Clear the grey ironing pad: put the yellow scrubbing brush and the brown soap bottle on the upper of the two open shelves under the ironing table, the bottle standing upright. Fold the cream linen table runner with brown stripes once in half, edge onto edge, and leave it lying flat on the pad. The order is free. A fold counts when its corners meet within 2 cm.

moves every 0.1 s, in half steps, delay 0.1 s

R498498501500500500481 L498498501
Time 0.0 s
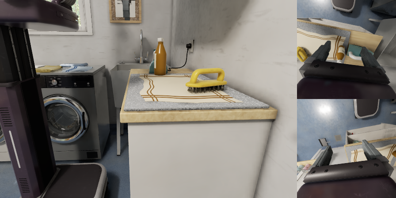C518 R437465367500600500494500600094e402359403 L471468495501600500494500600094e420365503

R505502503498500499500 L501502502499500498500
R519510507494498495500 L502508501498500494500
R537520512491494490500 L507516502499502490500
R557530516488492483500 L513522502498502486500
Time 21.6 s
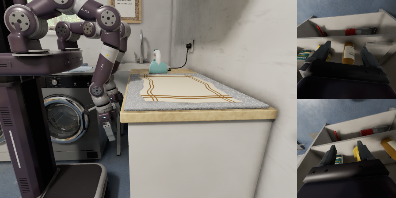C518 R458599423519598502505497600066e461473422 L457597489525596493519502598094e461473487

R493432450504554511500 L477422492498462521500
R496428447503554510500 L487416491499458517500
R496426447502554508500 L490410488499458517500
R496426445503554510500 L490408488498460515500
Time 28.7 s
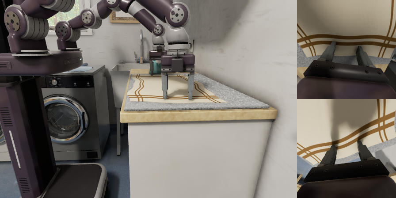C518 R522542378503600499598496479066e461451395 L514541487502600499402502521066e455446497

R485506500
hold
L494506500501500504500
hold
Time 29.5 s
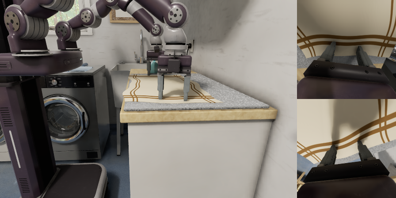C518 R519542378500600500598500479066e461450395 L510541486500600500402500521066e454445496

R494506502501500502495 L494506502499500502495
hold
R496506501500500500495 L494508502500500500495
R496508501
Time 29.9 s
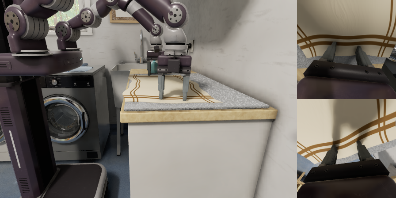C518 R519542378501600500598499479057e461450395 L510541486501600500402501521056e454444496

R496508501501500502495 L494508500501500502495
hold
R498506501500500500495 L498508501499500502495
hold
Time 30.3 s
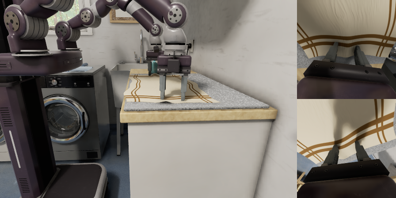C518 R519542378501600500598499479048e461450395 L510541486501600500402501521047e454444496

R496508501501500502495 L496508501500500500495
hold
R496508501500500500495 L496506501501500502495
hold
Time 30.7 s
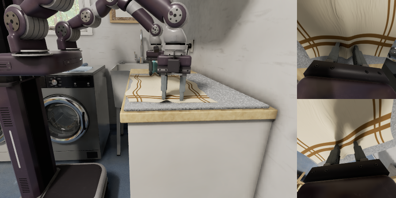C518 R519542378501600500598499479039e461450395 L510541486501600500402501521037e454444496

R496506501501500502495 L496508501498500501495
hold
R498508501500500500495 L496508501501500502495
hold
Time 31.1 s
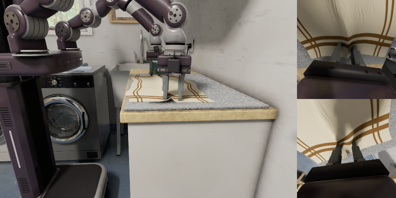C518 R519542378500600500598500479030e461450395 L510541486501600499402501521028e454444496

R496508501499500502495 L496508501500500500495
hold
R496506499500500500495 L497506503499500502495
hold
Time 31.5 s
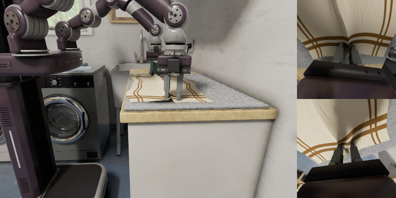C518 R519542378501600500598499479022e461450395 L510541486500600499402500521019e454444496

R496506501501500502495 L497506503500498500495
hold
R498506499500500500495 L497508503501500502496
hold
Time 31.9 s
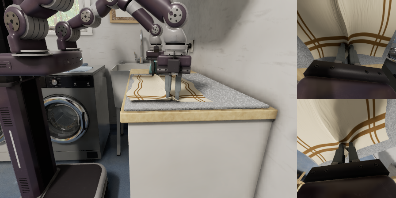C518 R519542378500600500598500479013e461450395 L510541486501600499402501520011e454444496

R498506499498500501496 L497506503500500500497
hold
R498506499500500500497 L497508503501500502497
hold
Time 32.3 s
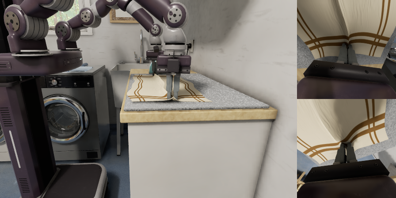C518 R519542378500600500598500479006e461450395 L510541486501600499402501521003e454444496

R498506499500500500497
R500500500498498501500 L501500502499498498500
R504488501497494497500 L504488501499494496500
R513466502495490491500 L513466502500490492500
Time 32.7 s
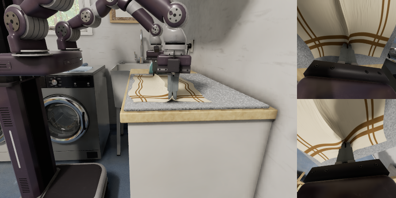C518 R519541378501600500598499481003e460449395 L511541486501600499402502519003e453444497

R522440504493484485500 L523440501498486486500
R535422506492482480500 L534424502495482478500
R549418508492484475500 L549420504494482475500
R563422508492486473500 L562422504494486473500
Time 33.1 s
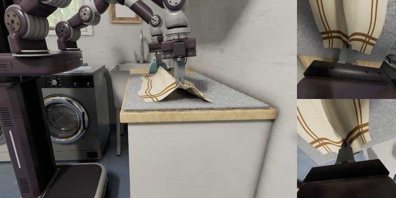C518 R527527379516599496598484493002e457441398 L519526486516599497401516507003e449437498

R573430507492488473500 L575428504495490470500
R580430507491492471500 L580432507495490470500
R581430506493492469500 L581432506493492469500
R569438506493492469500 L569438506493492469500
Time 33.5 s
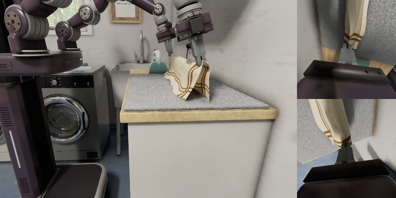C518 R542514380533594492594467500002e457441400 L533513487534594495406534499003e448436499

R547454504491494469500 L548454506495492470500
R515482502492496475500 L516482504495494476500
R473518500495498485500 L473518500495498485500
R443542497497500490500 L443542499498502488500
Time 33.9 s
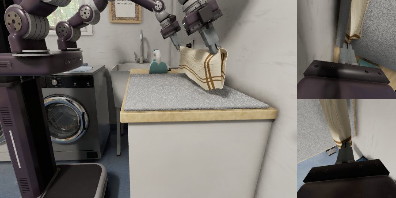C518 R550507380551586489586450506002e456438401 L541506488551586493414551493003e447434500

R430550496496502489500 L430550498498502488500
R430552496497504482500 L430552498497502484500
R432550498495504476500 L432552498497504478500
R434552495497504476500 L432552498499504475500
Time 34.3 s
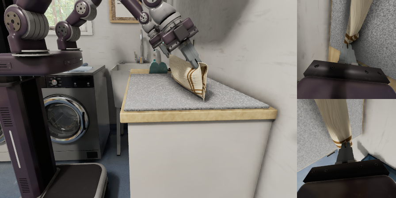C518 R536518380560579486580441506002e448431401 L527517487560579490420560494003e441426500

R436552495499502477500 L432552498499502475500
R436554495502500479500 L434554497502500479500e510518484
R438554494504498480500 L437554499505496482500
R438552496507494483500 L437552499505494484500
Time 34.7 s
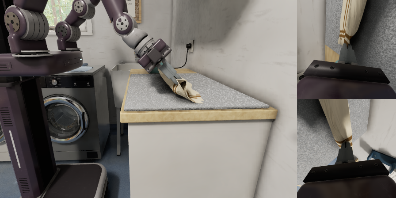C518 R522530379571568485570428506002e445431399 L513529486573568490431573495003e441427498

R436542497507492488500 L437544499505494488500
R440530495506492492500 L441532499506494492500
R453516498505494496500 L452518500505496496500
R470508499504496499500 L468508499
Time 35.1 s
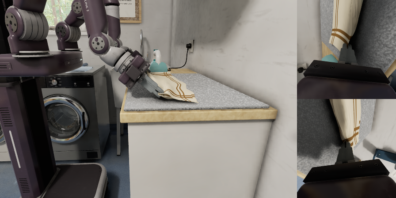C518 R509539378577563493563423505002e444436392 L500538485578563496437578495003e444433491

R487502498 L485504500500498500500
L497500503
R500498500
hold
